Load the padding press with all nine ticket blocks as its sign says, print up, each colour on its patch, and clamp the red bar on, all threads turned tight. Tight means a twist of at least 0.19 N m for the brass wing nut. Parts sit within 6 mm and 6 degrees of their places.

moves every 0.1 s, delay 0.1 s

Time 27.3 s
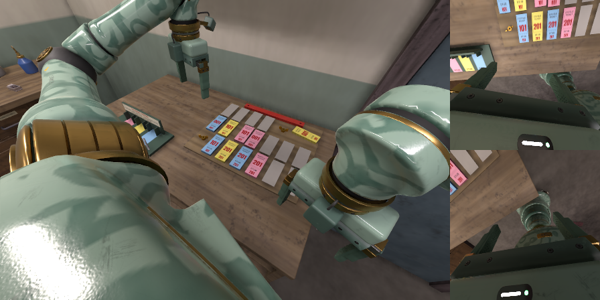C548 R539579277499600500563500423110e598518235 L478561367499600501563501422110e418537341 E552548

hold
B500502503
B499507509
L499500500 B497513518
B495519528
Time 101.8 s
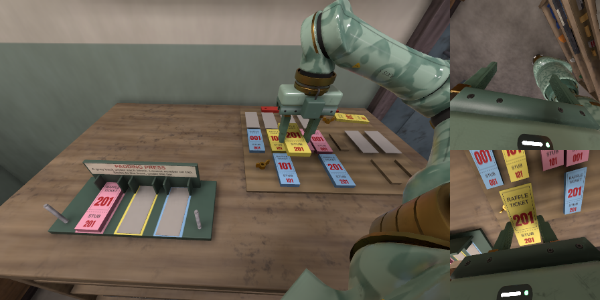C541 R537563333500600500600500498049e602533324 L394582206500600499580501561110e400549137 E463541

R449499486e460485527
R450499483e458482523
R450500481e456482520
R451500480e454483517
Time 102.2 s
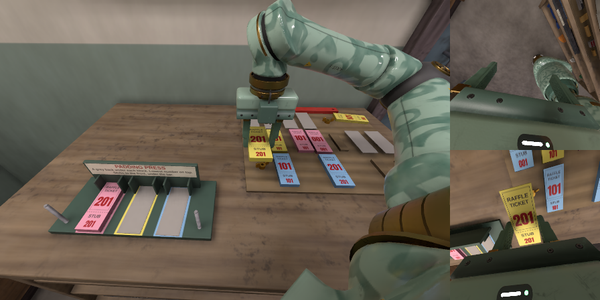C541 R515563327501600500600499498049e582526335 L394582206500600499580501561110e400549137 E463541

R452499479e452484513
R452499479e451480508
R453499477500501501500e452480504
R453500477
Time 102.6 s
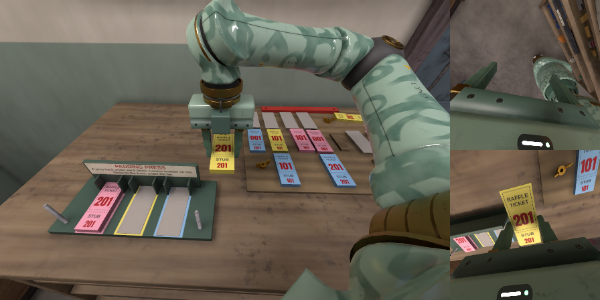C541 R495563317501600500600499498049e560518338 L394582206500600499580501561110e400549137 E463541

R453500477
R453500476e451484493
R454499476e452484488
R454499475501500502500e451489486
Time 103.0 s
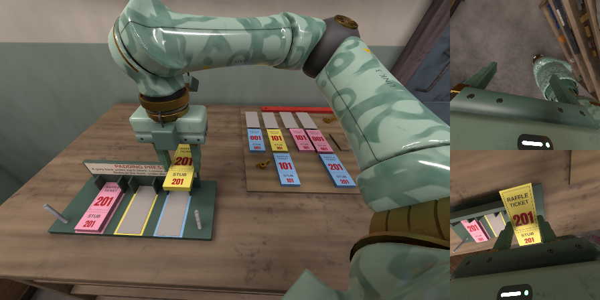C541 R475563307501600500600499497049e538511335 L394582206500600499580501561110e400549137 E463541

R454500475e452495484
R457507480e457504486
R463519486
R475526494
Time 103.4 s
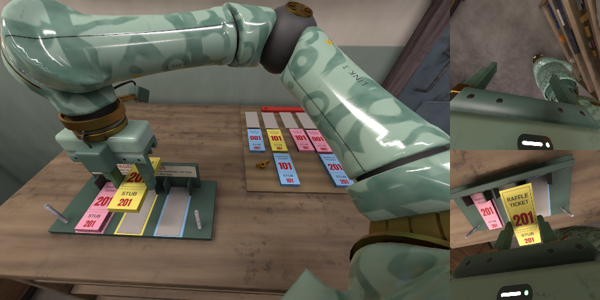C541 R456565297500600500600500497049e519512329 L394582206500600500580501561110e400549137 E463541

R489525502
R498518505
R501509503
hold
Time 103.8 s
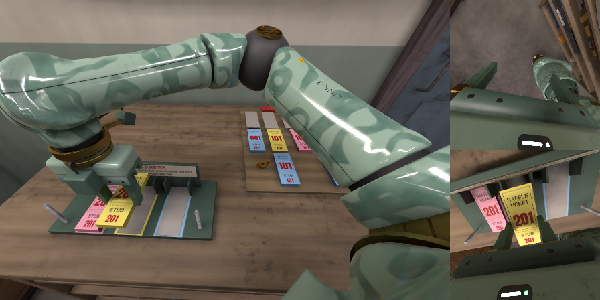C541 R451574297500600500600500497049e516518329 L394582205500600500580501561110e400549136 E463541

hold
hold
R501502505
R502507509500500499500
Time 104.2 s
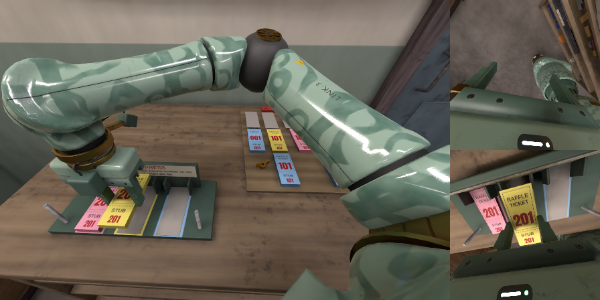C541 R451575298499600500600501497049e517518329 L394582206500600500580500561110e400549137 E463541

R502516507
R501522503
R500522501
R500519501
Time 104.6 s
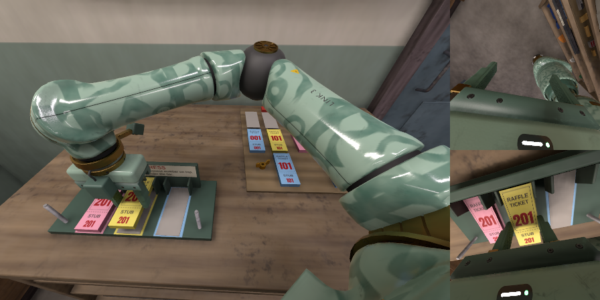C541 R451584300500600500600500497049e517523331 L395582206500600500580500561110e400549137 E463541

R501514500
R501508500500500500513
R501503500
hold
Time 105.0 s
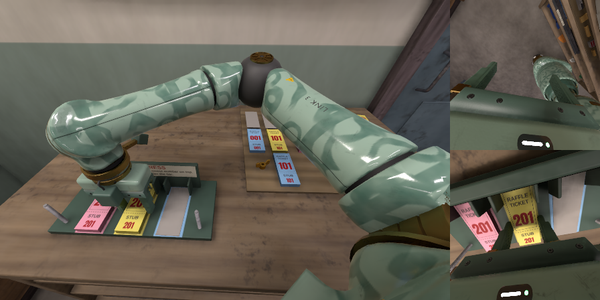C541 R452588300500600500600500497062e517526331 L394582206500600500580500561110e400549137 E463541

hold
R500497499
R500486499e502495500
R501472500
R504460502
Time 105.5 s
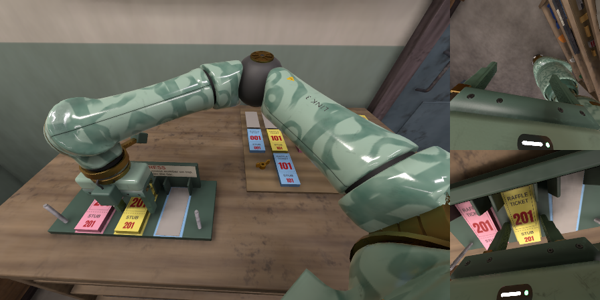C541 R452584300500600500600500497062e517523331 L394582206500600500580500561110e400549137 E463541

R510453505
R522459512
R535472519
R543485524e546496514
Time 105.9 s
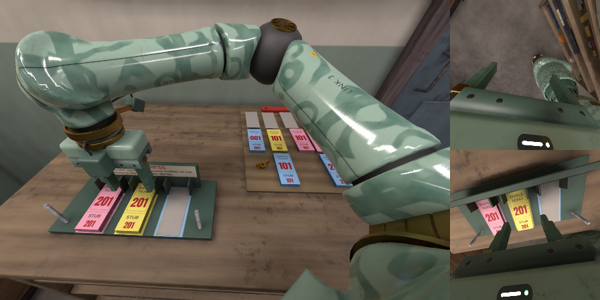C541 R458567304500600500600500497062e528512332 L394582206500600500580500561110e400549137 E463541

R547495525e550504514
R548500525e551506511
R549500525e551507507
R549501524e552509504
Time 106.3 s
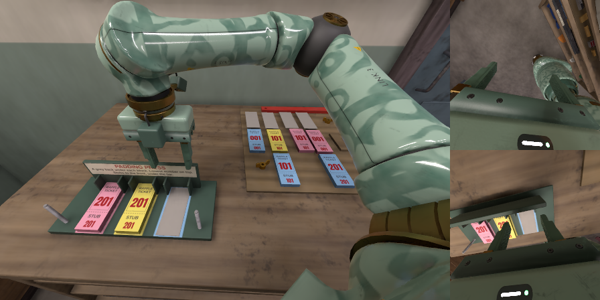C541 R478564315500600500600500497062e550515337 L394582206500600500580500561110e400549137 E463541

R549501524e552510500
R550500523
R551500522
R551501520
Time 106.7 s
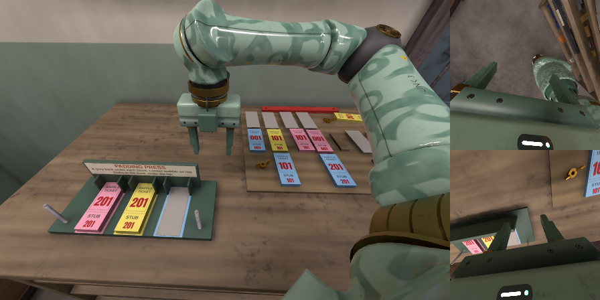C541 R499564326499600500600501497062e574519336 L395582205500600500580500561110e400549136 E463541

R551501520
R551500519499499499500
R552500517
R553501514
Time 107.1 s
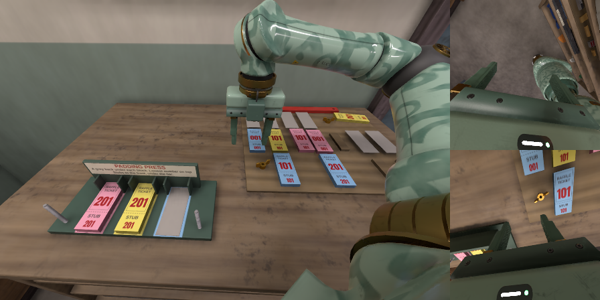C541 R521564334499600499600501498062e594526328 L395582205500600500580500561110e400549137 E463541

R554501512
R554501509
R552501505
R542501501
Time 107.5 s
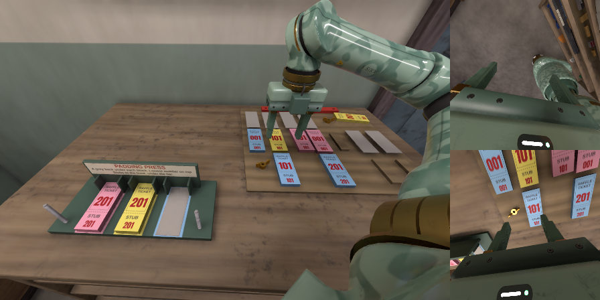C541 R544564339499600499600501498062e610535316 L395582205500600500580500561110e400549136 E463541

R531500497
R525500496e514506482
R524501496e514500480 Le500496499
R532503493e519500471 Le500498499
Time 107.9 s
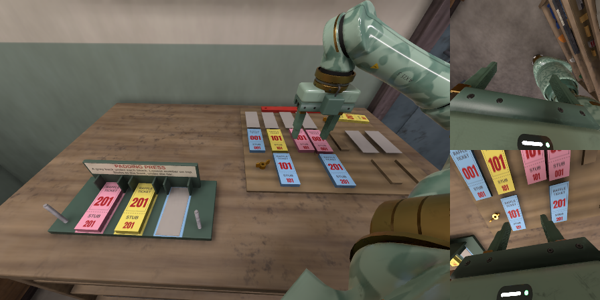C541 R557565339499600500600501498062e617539308 L394583206500600500580500561110e400549137 E463541

R543506488e524501457
R545514486e524502450
R541525487e519507452
R529529491e511508465
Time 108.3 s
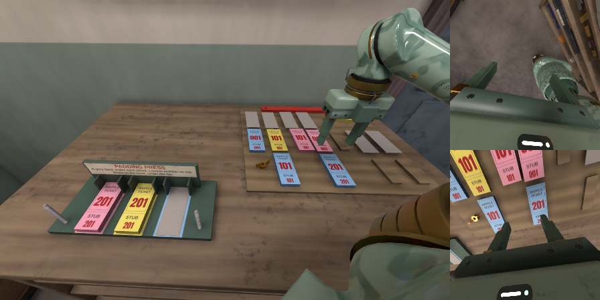C541 R574569334500600500600500498062e627540288 L395582205500600500580500561110e400549136 E463541

R514528496e506507479
R505519499e502506491
hold
R500501499
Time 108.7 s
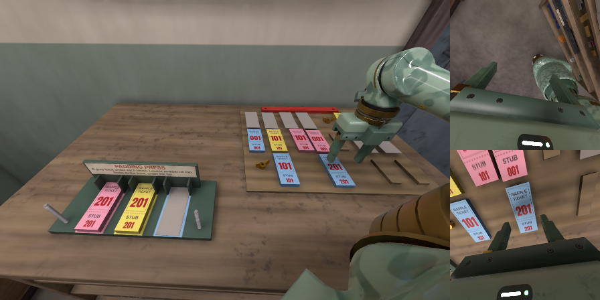C541 R580579333500600500600500498062e629542282 L395582205500600500580500561110e400549136 E463541

hold
hold
hold
R499508501
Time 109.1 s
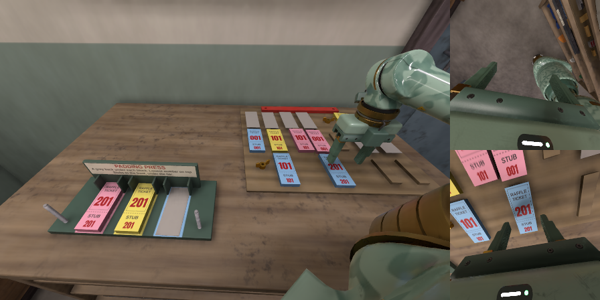C541 R580579332500600500600500498062e629542282 L395582205500600500580500561110e400549136 E463541

R499518501500499499500
R500521500
R500519500e501511496
R500514499e500511497
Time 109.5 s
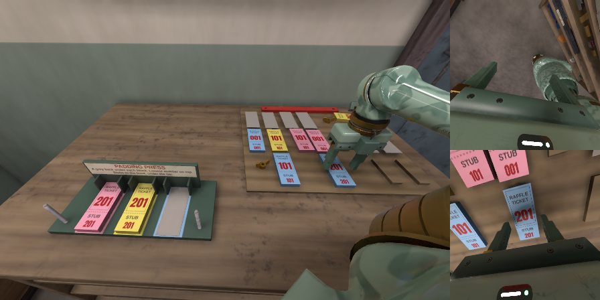C541 R580588333501600500600499499062e629546281 L395582206500600500580500561110e400549136 E463541

R500509499
R500504500
R500501500
hold
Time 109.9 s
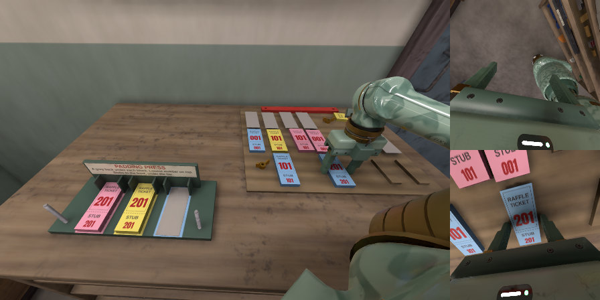C541 R580590333501600500600499499062e629548281 L394582206500600500580500561110e400549136 E463541

R500499500501500500484
hold
hold
hold
R500500499500500501495
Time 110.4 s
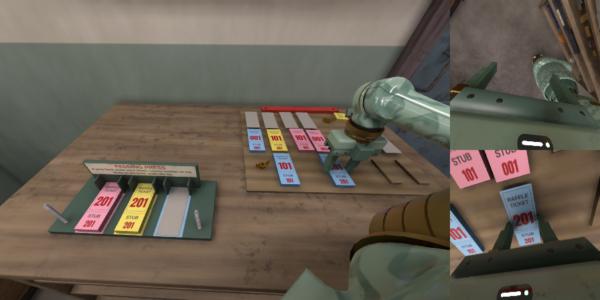C541 R580590333501600501600499499049e629548281 L394582206500600500580500561110e400549136 E463541

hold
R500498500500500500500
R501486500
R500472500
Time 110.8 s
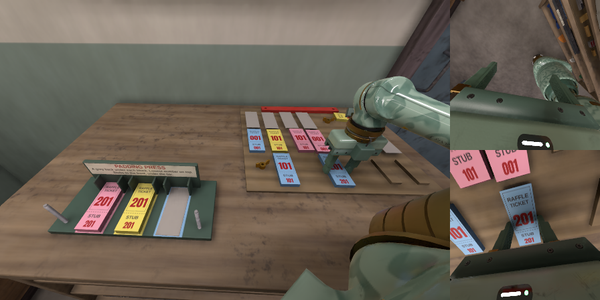C541 R580588333500600501600500499049e629546281 L394582206500600500580500561110e400549136 E463541

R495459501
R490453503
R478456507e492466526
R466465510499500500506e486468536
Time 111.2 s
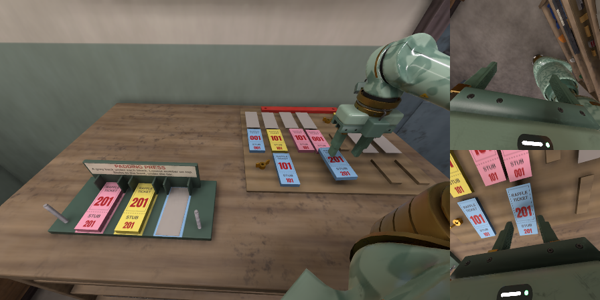C541 R575569334500600501600500499044e627534288 L394582206500600500580501561110e400549137 E463541

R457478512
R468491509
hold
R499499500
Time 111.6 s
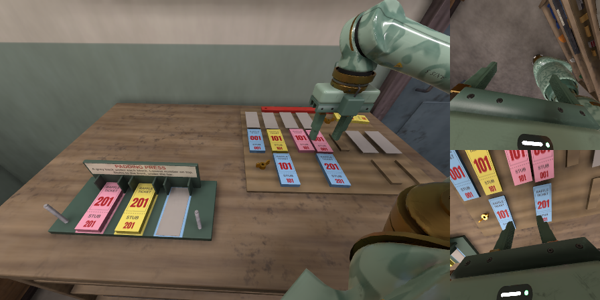C541 R563564337501600500600499499046e621530301 L394582206500600499580500561110e400549136 E463541

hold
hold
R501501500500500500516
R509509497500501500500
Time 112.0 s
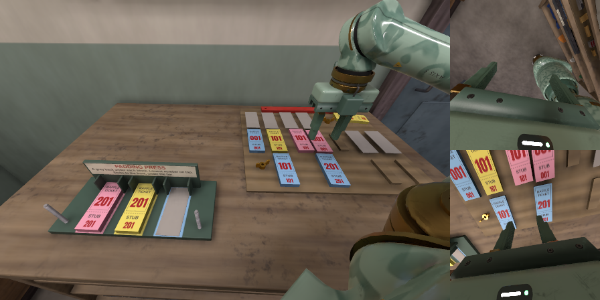C541 R563564338500600500600500499051e621530301 L394582206500600500580500561110e400549136 E463541

R517518494
R525526491500502500500
R529530490e515508464
R525526491500502501500
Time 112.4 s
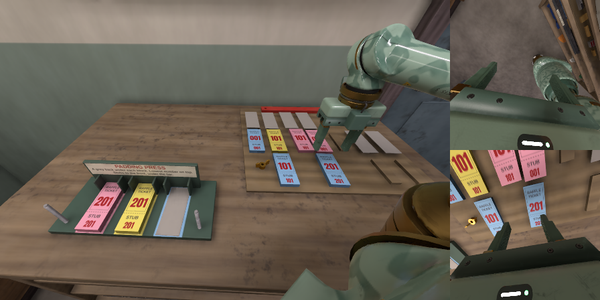C541 R572574335500600500600500497062e627531288 L394582206500600500580500561110e400549136 E463541

R517519494
R509510497
hold
hold
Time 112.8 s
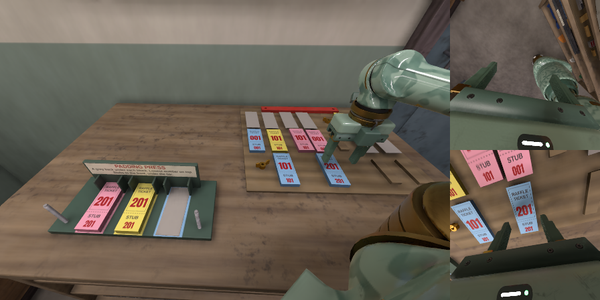C541 R577580333500600500600500495062e629533282 L394582206500600500580500561110e400549136 E463541

R500499499
R500501499
R501509500501501499500
R501517501
R500520500e501508499
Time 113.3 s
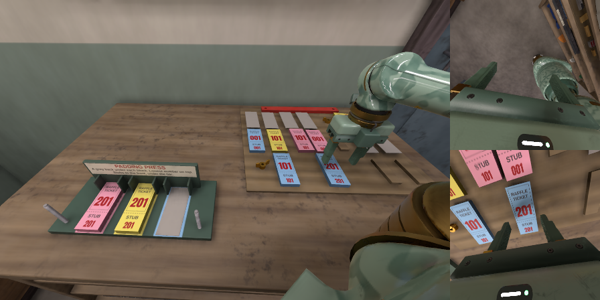C541 R577582333500600500600500494062e629534282 L394582206500600500580500561110e400549136 E463541

R500518500e501509499
R500513500
R500509499
hold
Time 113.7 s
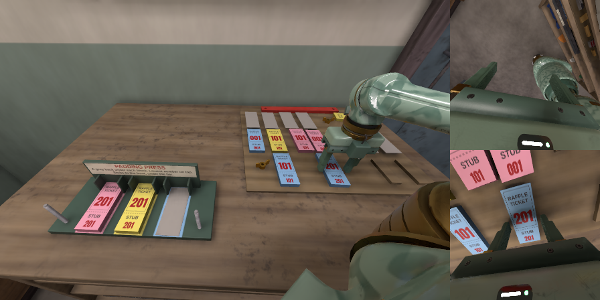C541 R577589333501600500600499494062e629536282 L394582206500600500580500561110e400549136 E463541

hold
hold
R501500500500500500482
hold
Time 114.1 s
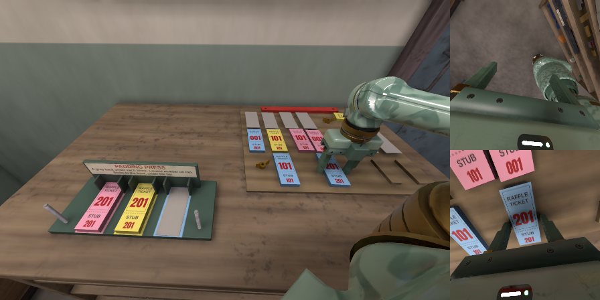C541 R577590333500600500600500494060e629536282 L394582206500600500580500561110e400549136 E463541

hold
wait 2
R500500500500500500494
R500492500
R500480500
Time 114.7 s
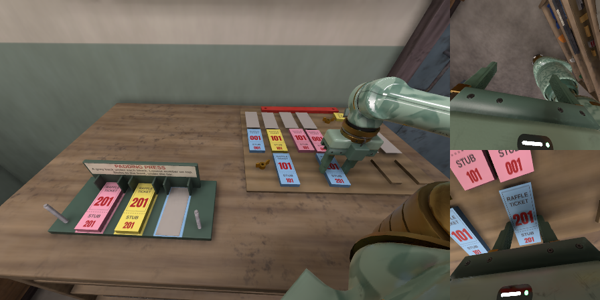C541 R577589333500600500600500494049e629536282 L394582206500600500580500561110e400549136 E463541

R497467500e499491504
R493456502e497488511
R485454504e493485521
R473459507e488487533
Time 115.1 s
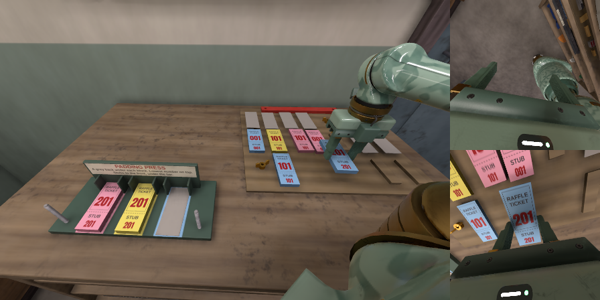C541 R574572334500600501600500494049e627531287 L394582206500600500580500561110e400549137 E463541

R462470510
R454482512
R450491511
R448497508
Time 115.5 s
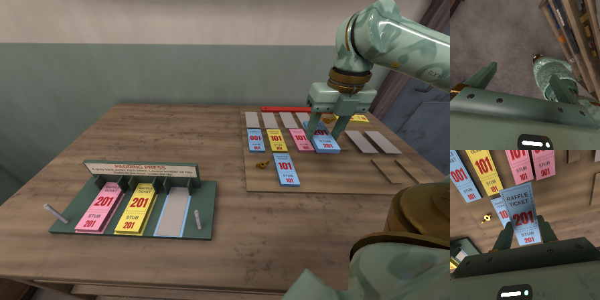C541 R555563338501600500600499494049e617531308 L394582206500600500580501561110e400549136 E463541

R454500504e464522545 Le499500500
R465500501e473509529 Le499500500
R474498498e479500519
R477499496e483499515
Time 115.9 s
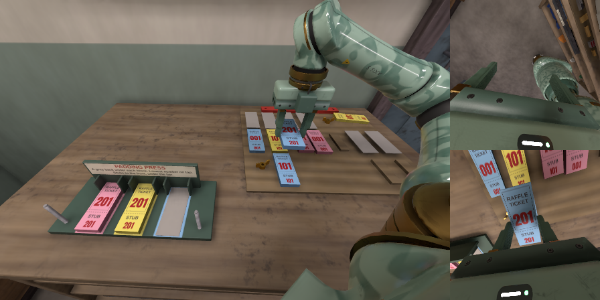C541 R539563339501600500600499494049e603536323 L394582206500600499580500561110e400549136 E463541

R474500495e482496515
R464500491e472494520
R454499485e465490523
R452499480500499501500e463483520
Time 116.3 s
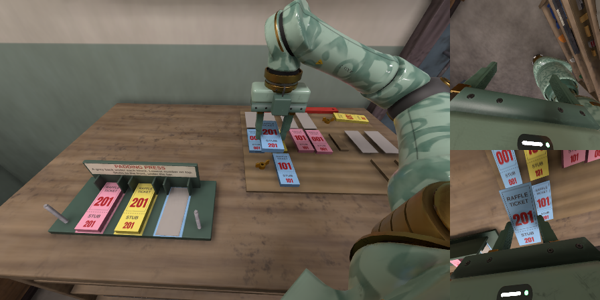C541 R524563335501600500600499494049e591533331 L394582206500600500580501561110e400549136 E463541

R453499477e461481517
R455499474e460476513
R455499471e459474510
R457499469e457473506
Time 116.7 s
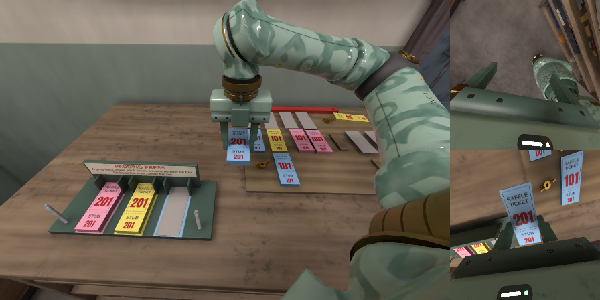C541 R504563323501600501600499495049e573523337 L394582206500600499580501561110e400549136 E463541

R459499467e457473503
R460499465e456475499
R461499464500499501500e455474495
R462499463e453478492
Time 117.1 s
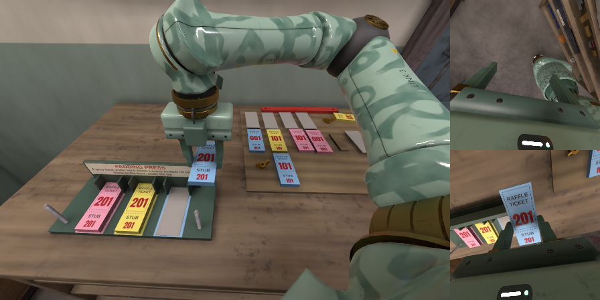C541 R487563308502600501600498495049e553511336 L394582206500600499580501561110e400549136 E463541

R463502464e454481489
R468514470e461491491
R475524479e468505496
R486526493e482515503
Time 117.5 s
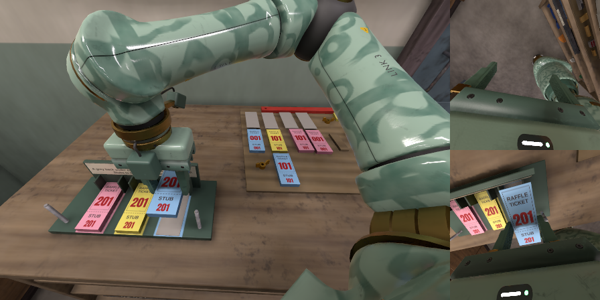C541 R474568296502600501600498496049e535506332 L395582205500600500580501561110e400548136 E463541

R496521501e497515506
R501513502
hold
hold
